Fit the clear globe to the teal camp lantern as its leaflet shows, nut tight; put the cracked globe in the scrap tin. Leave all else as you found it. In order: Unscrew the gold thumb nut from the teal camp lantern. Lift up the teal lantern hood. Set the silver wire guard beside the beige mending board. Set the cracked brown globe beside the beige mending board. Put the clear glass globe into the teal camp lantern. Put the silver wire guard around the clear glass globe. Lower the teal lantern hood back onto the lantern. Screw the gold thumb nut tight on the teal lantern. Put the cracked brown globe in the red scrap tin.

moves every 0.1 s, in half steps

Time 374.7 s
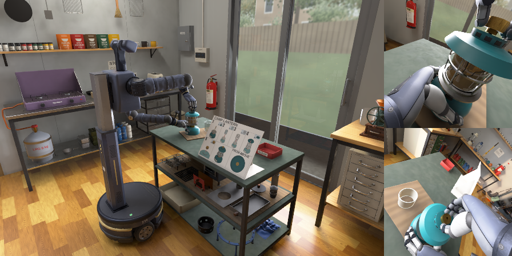C520 R503636728500600500565500424026t515526625i521568625m504568625r487567622l472570609e492566670 L500679729577557471465500406096t516519620i521388621m504386622r488389619l472397603e376649734

Rt500502500i500495500m500495500r500494500l500495500
R500500498500504502500t500499500i500499500m500495500r500494500l500495500
R500500498m500495500r500494500l500495500
R500502500t500502499i500498499m501500500l500495500
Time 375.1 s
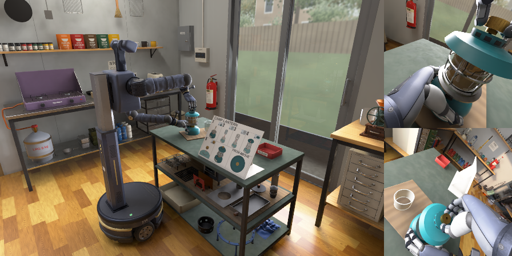C520 R503636728500600500562500422023t515526625i521566626m504563626r487560622l472563609e491566672 L500679729577557471465500406096t516519620i521388621m504386622r488389619l472397603e376649734

Rt501509498i500494499m500499499r500498500
Rt501512498i500493499m500499499
Rt501512497i500492498m500497498
R502500500500476500500t501512497
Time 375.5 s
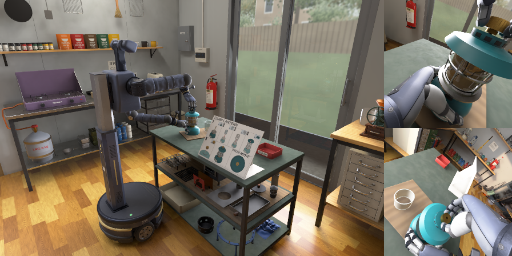C520 R503636728499600500564500423020t515529624i521565626m504563625r487558622l472561609e491566672 L500679729577557471465500406096t516519620i521388621m504386622r488389619l472397603e376649734

R502500500500434500500t501512497i499491498m500496499r500499500l500499500e515474464
R502498498500406500500
R502498498500396500500t501513496i500490497e523466430
R502500500500396500500t501515496i500489497m500496499
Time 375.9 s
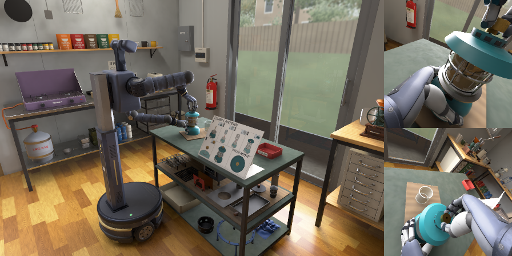C520 R503636727500600499599500483020t515529624i521565626m504563625r487558622l472560609e495560661 L500679729577557471465500406096t516519620i521388621m504386622r488389619l472397603e376649734

R502500500502396500500t501517495e520480418
R500500500502396502500t501518495i499489497
R500500500500396502500e514494408
R500500500500398500500m501496498 Lt495493501i500502501m501508501
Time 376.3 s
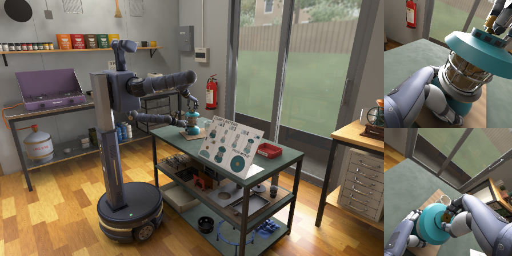C520 R503636727500600499581501558019t515529624i521565626m503563625r487558622l472560609e499557642 L500679729577557472465500406096t516519620i521388621m504386622r488389619l472397603e376649734

R500500500500400500500e501490436
R498502500500410502500e497478458
R500502502502428502500
R500500502502442502500e496484492
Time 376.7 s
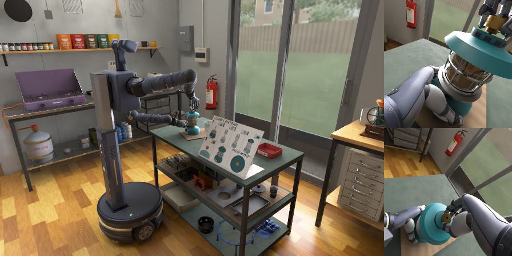C520 R503636727500600500532500595019t515530624i521566626m504563625r487558622l472560609e499554632 L500679729577557472465500406096t516519619i522388621m504386622r488389619l472397603e376649734

R500500500500448502500
R500500502500448500500e506534484
R500500502500446500500e512574480
R500500500500444500500e510584486
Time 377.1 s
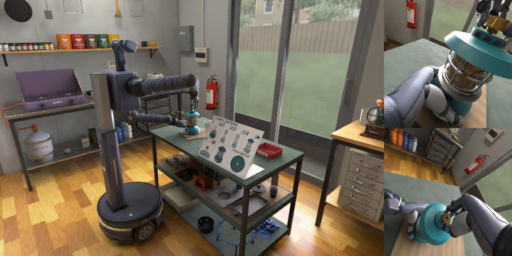C520 R503636728500600500492500600019t514530624i521565626m504563625r487558622l472560609e500561629 L500679729577557472465500406096t516519619i522388621m504386622r488389619l472397603e376649734

R500502500500442500500e506578498
R498500502500432500500e502582518
R498500500500416500500
R500502500500404502500
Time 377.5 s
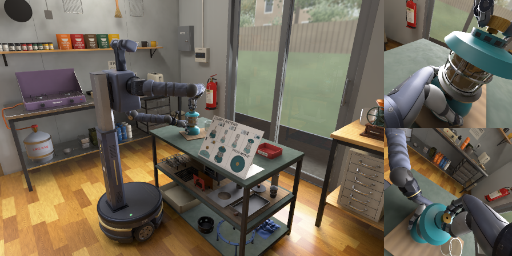C520 R503636727500600500440500580019t514530624i521565626m504563625r487558622l472560609e501577633 L500679729577557471465500406096t516519619i522388621m505386622r488389619l472397603e376648734

R498502500500398500500
R498502500500396500500e486506602
R498502500498394500500
R498500500498418498500e478490592
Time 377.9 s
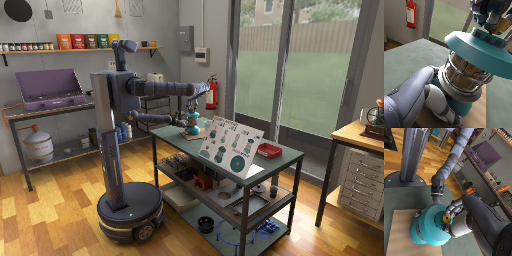C520 R503636728499600501401499516019t514529624i521565626m504563625r487558622l472560609e498580655 L500679729577557471465500406096t516519619i522388621m505386622r488389619l472397603e376649734

R498500500498460498500
Rt501509498i500494499m500498500
Rt499500500i500501500m500501500
R500502498498502498500t500499500i500502500m500502500r500502500l500502500 Lt497493502m501508502
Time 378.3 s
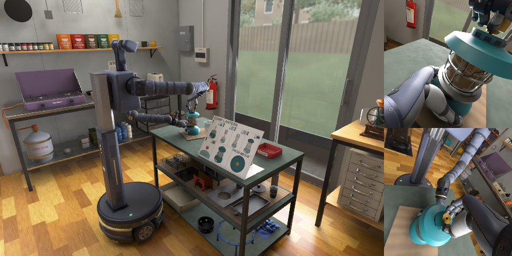C520 R503636728499600500400499506022t514527625i521565626m504563625r487558622l472560609e496579660 L500679728577557471465500406096t516519619i522388621m505386622r488389619l472397603e376649734

Rt500498500i500503500m500504500r500503500l500503500
R502502500500524498500t500498499i500504500m500505500r500505500l500505500
R502502500500566498500t500494499i500507500m500508500r500511500l499512500e521498432
R504500498500594500500t501494499m500506500r500511500l500511500
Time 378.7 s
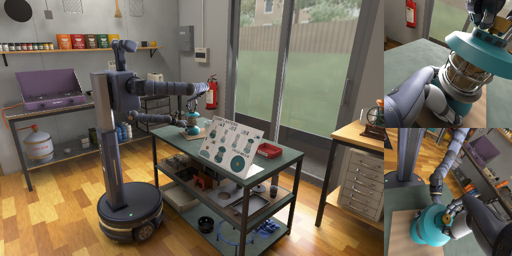C520 R503636728500600499408500538033t514523624i521571626m504570625r487566622l472569609e498579653 L500679729577557471465500406096t516519620i522388621m505386622r488389619l472397603e376649734

R502498496500604500500t501496500i500503499r500510500l501509500e518486390
R502500498500602500500t501499500l501504500
R500498500502596500500t500501500e506468420
R500498502502590498500
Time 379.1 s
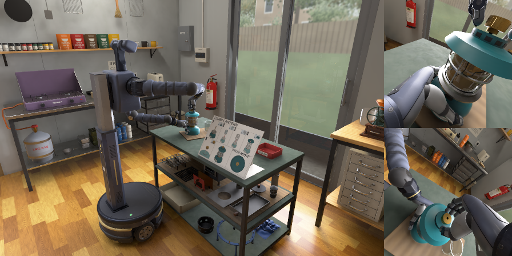C520 R503636728500600499458501591037t515520624i521573625m504572625r487573622l473575609e501574633 L500679729577557471465500406096t516519620i522388621m505386622r488389619l472397603e376649735

R500498500502576498500e499454462
R502500500502564500500
R502500500500560500500
R500500500500560500500e496448506
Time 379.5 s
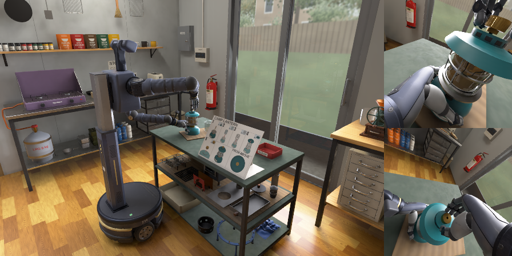C520 R503636727500600499506501600036t515521624i521573625m504572625r487573622l473575609e500565628 L500679729577557471465500406096t516519620i522388621m505386622r488389619l472397603e376649734

R498498500500558500500
R500500500500558500500
R500502502500562500500
R502500502502574500500e502506526
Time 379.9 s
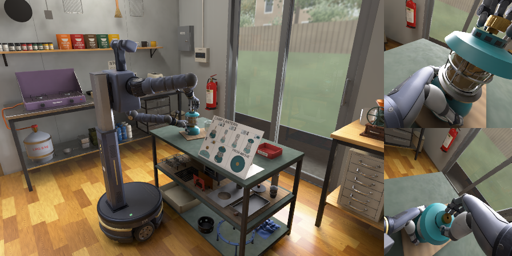C520 R503636727499600499550501586036t515521624i521573625m504572625r487573622l473575609e500560630 L500679729577557471465500406096t516519620i522388621m505386622r488389619l472397603e376649734

R502498502500586500500
R500498502500596500500e499504564
R500502502500602498500
R502502502498604498500e488506594
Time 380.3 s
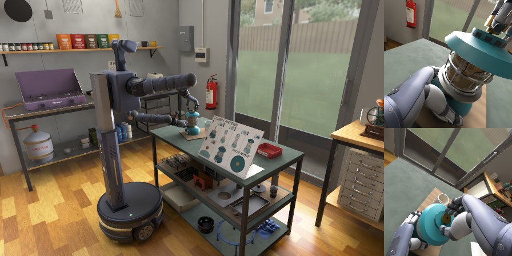C520 R503636728500600501595500531036t515521624i521573625m504572625r487573622l473575609e500562643 L500679729577557471465500406096t516519620i522388621m505386622r488389619l472397603e376649734

R502502500498606500500
R500500500498606500500e478512592
R498500500498604500500t500502500i500499500m500498500r500497500l500498500
R498500500498604502500t500504500i500496500m500495500r500494500l500496500
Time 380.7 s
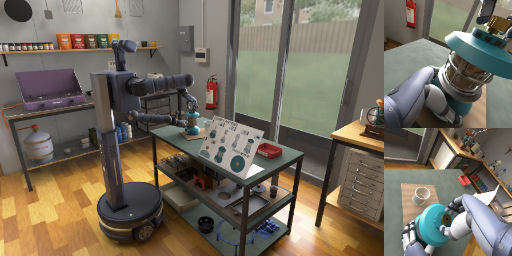C520 R503636728500600500589500454035t515522624i521572625m504571625r487572622l472574609e496565662 L500679729577557471465500406096t516519620i522388621m505386622r488389619l472397603e376649734

R498504500498602502500l500496500e469506573
R498502500498570500500t500504500i500496500m500495500r500494500l500495500e475488550
R500498502500528500500i500496500m500495500r500494500l500495500
Rt500503500m500495500r500494500l500495500
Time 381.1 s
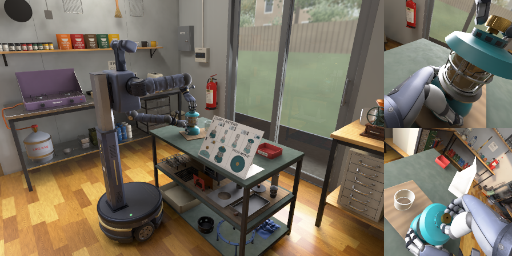C520 R503636728500600500562500422025t515526624i521567625m504565625r487564622l472568609e491565672 L500679729577557471465500406096t516519620i522388621m505386622r488389619l472397603e376649734

Rt500503500i500496500m500495500r500494500l500495500
Rt500503500i500496500m500501500r500494500l500494500
Rt500501500i501500500m500499500r500498500l500496500
R500500500500496500500t500507498i500498499m500497499
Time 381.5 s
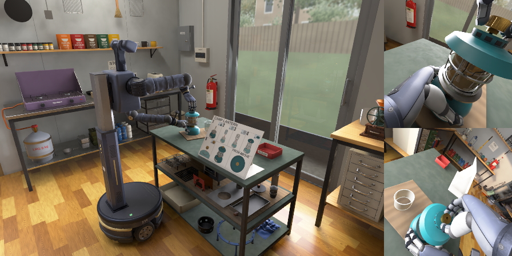C520 R503636728500600500563500422023t515527624i521566625m504564626r487558622l472562609e491565672 L500679729577557471465500406096t516519620i522388621m505386622r488389619l472397603e376649734

R500500498500464500500t501511497i500495498m500495498e508484480
R502500498500422500500
R502498498500402500500t500511498i500493499m501495499l500499500e523466436
R502498498500396500500t500512497m501495499
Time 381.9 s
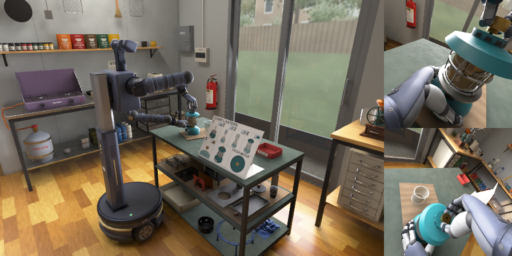C520 R503636727500600500592500460021t516528624i521565625m504563625r487559622l472561609e494561664 L500679729577557471465500406096t516519620i522388621m505386622r488389619l472397603e376649734

R502500500500396500500t500514496i499492498e522474420
R502500500500396500500t500516496m500495498
R500500500500396502500e516486410
R500500500502396502500i500492498 Lm499508502
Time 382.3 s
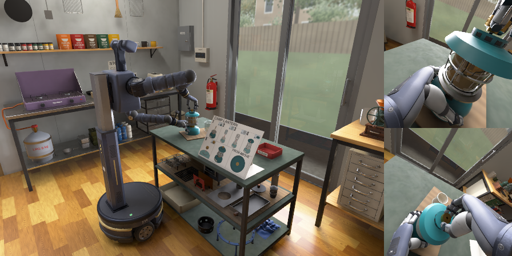C520 R503636727500600499589501547020t516529624i521566625m504563626r487559622l472561609e499556646 L500679729577557471465500406096t516519620i522388621m505386622r488389619l472397603e376649734

R500500500502398502500m501494498e508498416
R500502498500400502500e501488436
R500502500502414502500e495474468
R500500500502436502500t500513496i499490497m500493497
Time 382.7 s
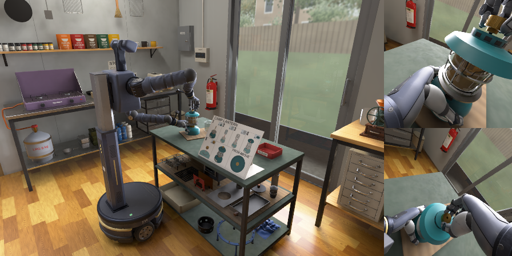C520 R503636727500600499544501590020t516530624i521566626m504564626r487559622l472561609e499553633 L500679729577557471465500406096t516519620i522388621m504386622r488389619l472397603e376649734

R500500500500448500500
R502502502500450500500
R502502502500448502500e510550484
R502500500500446502500t500511497i500492498m501494498e513578472
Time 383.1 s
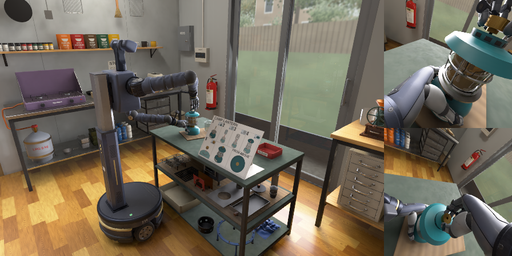C520 R503636727500600499501501600020t515529624i521565625m503563625r487559622l472561609e499556631 L500679729577557471465500406096t516519620i522388621m504386622r488389619l472397603e376649734

R502500500502444502500t500510497i500494498m501495498e508582482
R500500500502440500500e506580498
R500500500500428500500e502582520
R500502500500414500500
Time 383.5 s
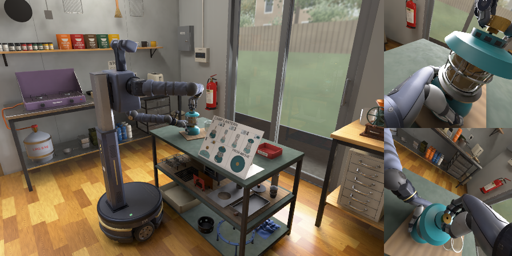C520 R503636727500600499452500588020t515529624i521565625m504563625r487559622l472561609e501574630 L500679729577557471465500406096t516519620i522388621m504386622r488389619l472397603e376649734

R500502500500404500500t501511497
R500500500500398500500t501513496i499493498
R500500500500394500500t501515496i499492498m500494498e484504604
R500500500500396500500
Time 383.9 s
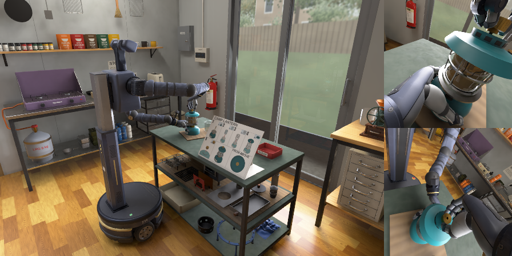C520 R503636727499600501405499530020t515529624i521565625m504563625r487559622l472561609e499580649 L500679729577557471465500406096t516519620i522388621m504386622r488389619l472397603e376649734

R498500500498426500500e478488582
R498500500498468498500t501513496
Rt500507498i500497499m500498499
Rt500501500i500501500m500501500 Li499503501m501508502
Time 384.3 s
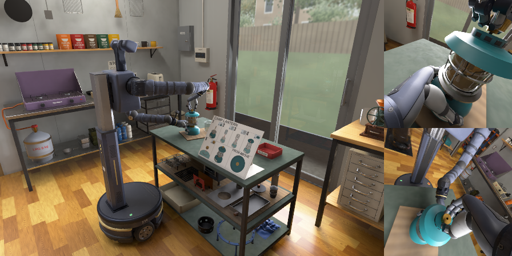C520 R503636727499600500400499506021t515527624i521564625m503562625r487559622l472561609e496578660 L500679729577557472465500406096t516519620i522388621m504386622r488389619l472397603e376649734

Rt500499500i500503500m500503500r500502500l500502500
R502500500498504498500t500498500i500504500m500504500r500504500l500504500
R502500498500532498500t500497499i500505500m500505500r500505500l500505500
R502502498500574500500t500495500i500505500m500508500r500511500l500510500
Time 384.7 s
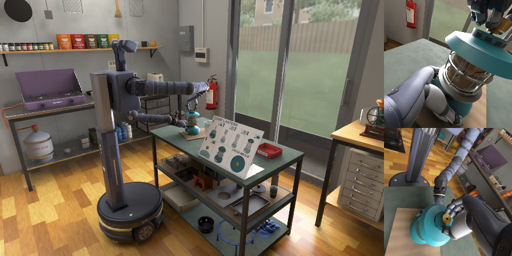C520 R503636728500600500403500524029t515524624i521569625m503567625r487564622l472565609e497578657 L500679729577557471465500406096t516519620i522388621m505386622r488390620l472397603e376649734

R502502498500598500500r500511500l500510500e522494396
R502500498500604500500m501504500r500508500l500508500
R500498500502602500500
R500498500502596500500t500501500e503464422 Le502500498
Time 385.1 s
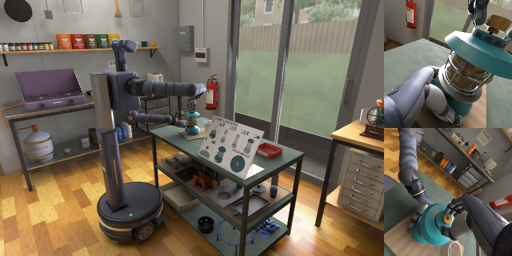C520 R503636727500600499446501584036t515521624i521572625m504572625r487573622l472574609e501577636 L500679729577557471465500406096t516519620i521388621m505386622r488390620l472397603e376649734

R502498500502586500500t500501500
R500500500502574498500e499450468
R500500500500564500500
R500498500500560500500
